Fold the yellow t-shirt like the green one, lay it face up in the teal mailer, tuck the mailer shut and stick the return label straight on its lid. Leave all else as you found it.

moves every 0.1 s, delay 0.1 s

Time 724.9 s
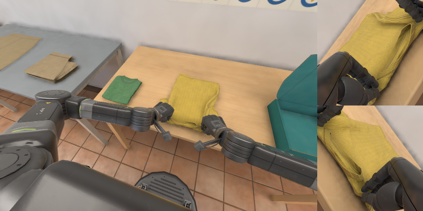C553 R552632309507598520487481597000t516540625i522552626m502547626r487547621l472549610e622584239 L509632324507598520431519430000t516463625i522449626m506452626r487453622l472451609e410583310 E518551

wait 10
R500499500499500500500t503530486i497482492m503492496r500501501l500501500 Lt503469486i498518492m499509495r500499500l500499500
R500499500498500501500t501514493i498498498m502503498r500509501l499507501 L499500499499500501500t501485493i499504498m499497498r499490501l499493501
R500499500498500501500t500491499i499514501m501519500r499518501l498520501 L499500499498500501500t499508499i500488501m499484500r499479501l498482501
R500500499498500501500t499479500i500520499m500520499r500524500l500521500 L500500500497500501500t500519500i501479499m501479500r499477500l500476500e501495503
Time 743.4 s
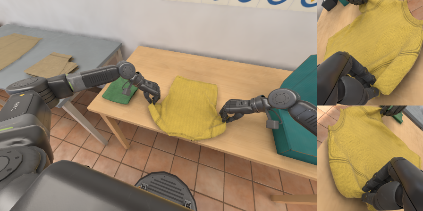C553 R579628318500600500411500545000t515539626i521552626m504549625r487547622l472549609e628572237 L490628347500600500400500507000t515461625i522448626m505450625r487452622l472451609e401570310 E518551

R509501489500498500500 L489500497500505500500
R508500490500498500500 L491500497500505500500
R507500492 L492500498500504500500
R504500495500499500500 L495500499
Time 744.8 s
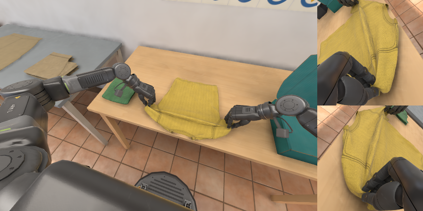C553 R583631312500600500409500542000t515539625i521552626m504549625r487547622l472549609e629573232 L484631345500600501401500517000t516461625i522447626m505450625r487452622l472451609e399571308 E518551

R499505496 L499506496500501500500
R499504497 L499504497501501500500
L499502498
hold
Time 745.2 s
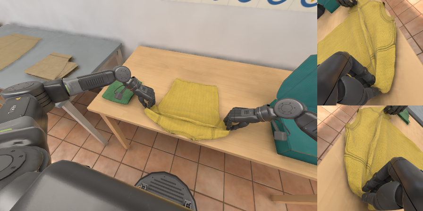C553 R583633311500600500409500542000t515539625i521552626m504549625r487547622l472549609e629574232 L484633344500600501402500519000t516461625i522447626m505450625r487452622l472451609e399572308 E518551

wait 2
R501499498t504535483i498480491m501493496r500501500 L498499499m500508496
R502499497501501500500t502524489i499491496m501500498r500507501l499506501 L497499499t502478490i498511495m500501498r500494501l498494501
R502499497501502500500t500500497i500507499m500514501r499520502l498513501 L496499499500499500500t500501498i499493500m500487501r499484501l497485502
R503499497t499482499i499517500m500518501r499521500l500522500 L496499499t499517499i499482499m500482500r500478500l500478500
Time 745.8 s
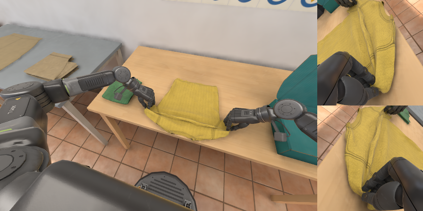C553 R583633311500600500410500543000t515541625i521555627m504551624r487551622l472553610e629574230 L483634344500600501402499519000t516460625i522446627m504448625r487449622l471447610e398572307 E518551

R503499497500501500500t500477500i500518499m500520500r501514499l501518499 L496499499t499522500i498483499l502482499
R503499497500501500500i500514499m500513500r501508499 L496499499i499486499m500488500r501492499
R502499497500502500500t500493500i500506499m500506500r501506499l501506499 L496499499499499500500t500507500i500494499r501495499l501495499
R502499497t500499500i500501500 L496499499i500499500m500496500
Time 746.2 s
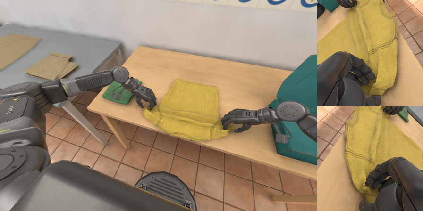C553 R584634310500600500410500544036t515521624i521572625m504572625r487570622l472573609e630573229 L482634344500600501402499518034t515479624i521428626m504431625r487430622l472427609e397572307 E518551

R502499497500501500500r500502500 L497499500
R503499497500501500500 L497499500500499500500t500499500
R503499497500502500500e502496497 L497499499
R502499497e502496497 L496499499
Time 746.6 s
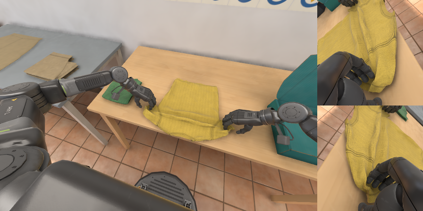C553 R585634309500600500411500546038t515520624i521573625m504573625r488574622l472576609e630572228 L480634344499600500401500516038t515480624i521427625m504427625r488427621l472425609e396572306 E518551

R502499497500501500500e502497497 L496498499
R502499498500501500500 L497498499500499499500e497496499
R502499498 L498499499
hold
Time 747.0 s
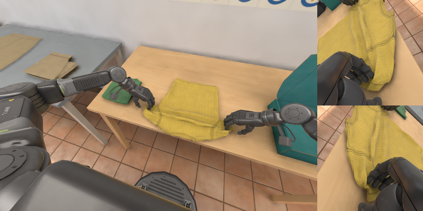C554 R586633308500600500412500548038t515520624i521573625m504573625r488574622l472576609e631571227 L479633344500600500401500515037t515479624i521427625m504427625r488427621l472425609e395570305 E518551

R500500499
hold
R500499499 L499498500
R503495498500501500500 L496495501500499501500
R507490497500502500500 L493490502501498501500
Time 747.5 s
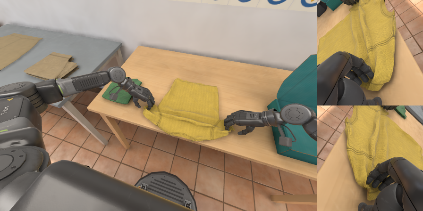C554 R587633308500600500412500548038t515520624i521573625m504573625r488574622l472576609e631571226 L479633344500600499401500515037t515479624i521427625m504427625r488427621l472425609e395570305 E518551

R509485497500504500500 L491485503501496500500
R510483497500506500500 L490483503500495500500
R509481498500508500500 L490481504500493500500
R509480498500509500500 L492480504500491500500
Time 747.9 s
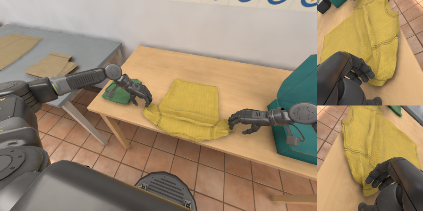C553 R590628307500600500416500554038t515520624i521573625m504573625r488574622l472576609e633568223 L475628346500600500400500509037t515479624i521427625m504427625r488427621l472425609e391567303 E518551

R508479499500509500500 L493479505500490500500
R507479500501509500500 L495479505500491500500
R505481501501508500500 L497481504500492500500
R503485500500507500500 L498485503500493500500
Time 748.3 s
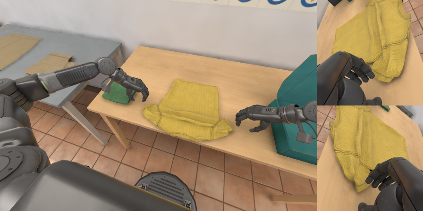C553 R594619307500600501423500564038t515520624i521573625m504573625r488574622l472576609e634564219 L472619348500600500400500496037t515479624i521427625m504427625r488427621l472425609e389563301 E518551

R501491500 L499491502
hold
hold
hold
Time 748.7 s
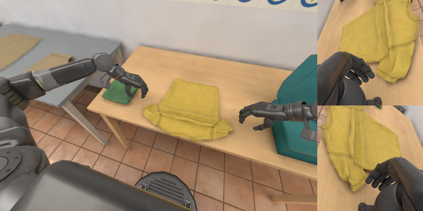C553 R594616307500600500426500568038t515520624i521573625m504573625r488574622l472576609e634564219 L472616349500600500400500491037t515479624i521427625m504427625r488427621l472425609e388563301 E518551

L500499499
R499500500t500501500i500499500m500499500r500499500l500499500 L501499499i500501500r500501500l500501500
R495500507t500504500i500497500 L509500502t501496500i500503500m500501500
R491501514t500501500i500499500 L518501505t500499500i500501500
R486502521500501500500 L527502507500499500500
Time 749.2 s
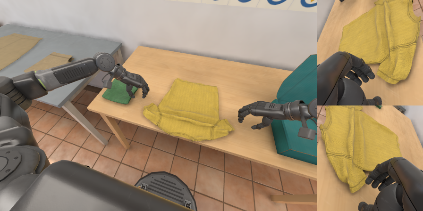C553 R592617310500600500426500568034t515523624i521571625m504572625r488573622l472575609e634565222 L476617350500600500400500491034t515477624i521429625m504427625r488428621l472425609e391564304 E518551

R484503525 L532502508
R481502528 L535502508e526505521
R480502530e490505533 L537502509e528504521
R480502530e488504533 L537502509
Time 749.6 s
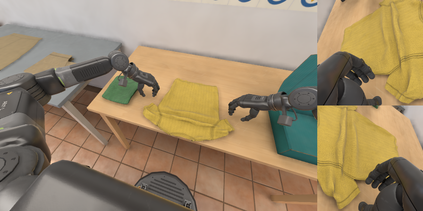C554 R585618322500600500427500568036t515522624i521572626m504572625r488573622l472575609e630568234 L490618353499600500400499490035t515478624i521428626m504428625r488428621l472426609e401566312 E518551

R480502529500501500500e487504532 L538503509500499499500
R480502527 L536502508
R482502526 L533502508
R484501523 L529501507
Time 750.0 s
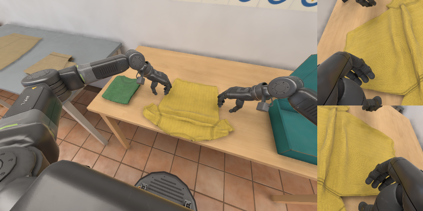C554 R577620334500600499428500569036t515522624i521572625m504572625r488573622l472575609e624570247 L505619357500600499401500489035t515478624i521428626m504428625r488428621l472426609e414569318 E518551

R487501518 L523501505
R493500509 L513500502
hold
hold
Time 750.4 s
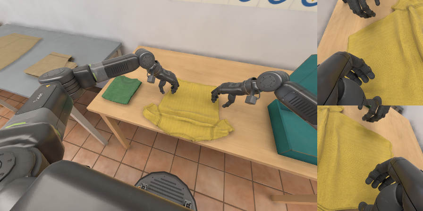C554 R574620339500600500428500569036t515522624i521572626m504572625r488573622l472575609e621570252 L512620358500600500401500489035t515478624i521428626m504428625r488428621l472426609e420570320 E518551

hold
hold
hold
B503501500
B512502500
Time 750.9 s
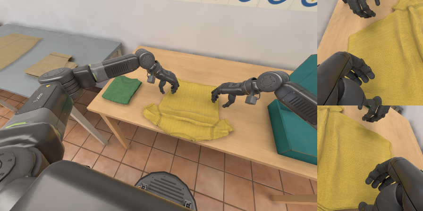C554 R574620339500600500428500569036t515522624i521572626m504572625r488573622l472575609e621570252 L511620359500600500401500489035t515478624i521428626m504428625r488428621l472426609e420570321 E518551

B525505499
R500501503 B538507499
B548509500
B553509500
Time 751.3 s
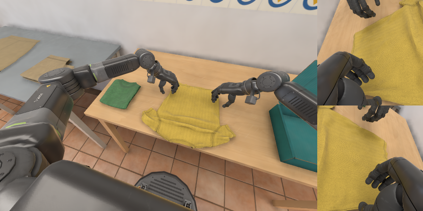C553 R574620340500600500428500569036t515522624i521572626m504572625r488573622l472575609e621571254 L512620359500600500401500489035t515478624i521428626m504428625r488428621l472426609e420570322 E518551

B554510500
B551509499
B544508500
B533506500
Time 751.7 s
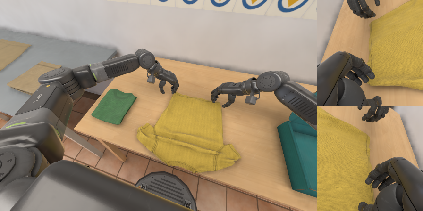C554 R573620338500600500428500569036t515522624i521572625m504572625r488573622l472575609e621570251 L511620358500600499401500489035t515478624i521428626m504428625r488428621l472426609e419570319 E518551

B521504500
R499497496
hold
hold
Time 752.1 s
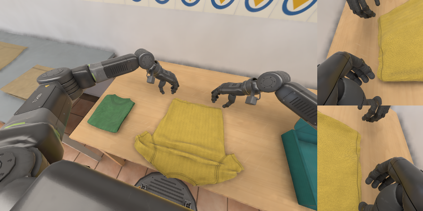C554 R573620338500600500428500569036t515522624i521572625m504572625r488573622l472575609e621570251 L511620358500600500401500489035t515478624i521428626m504428625r488428621l472426609e419569319 E518551

hold
hold
hold
hold
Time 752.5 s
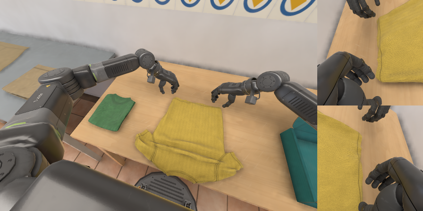C554 R574620339500600500428500569036t515522624i521572625m504572625r488573622l472575609e621570252 L511620359500600500401500489035t515478624i521428626m504428625r488428621l472426609e420570320 E518551

hold
hold
hold
L500499499
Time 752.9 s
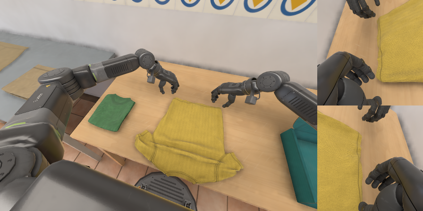C554 R574620339500600500428500569036t515522624i521572626m504572625r488573622l472575609e621570252 L511620359500600500401500489035t515478624i521428626m504428625r488428621l472426609e420570321 E518551

R501501499 L503499499500497500500
R502502497500501500500 L506499498500493500500
R504503496 L509499497500491500500
R504503496500501500500 L510499497500489500500
